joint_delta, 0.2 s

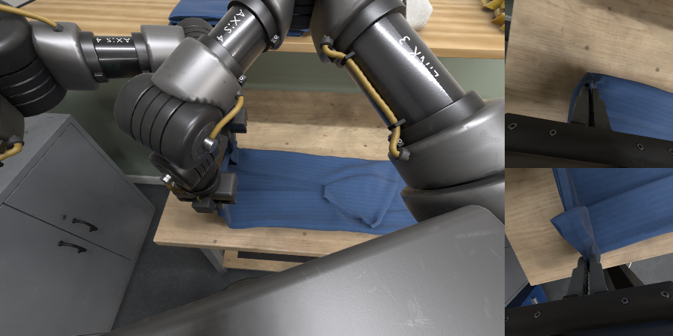R joints 115 -8 -103 125 -70 11 64, 340 -7 256, 9 -9 -99, -38 -92 5, 5. L joints 103 -6 -102 87 -68 -3 -17, 539 -87 254, 28 -17 -95, -37 -93 6, 4. Torso joints 749. Base. Head -17 54. Camera 120 -22 688, 55 -17 -81, -30 -95 0

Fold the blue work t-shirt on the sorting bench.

R522533523574498496545495 L521454511475476514521498
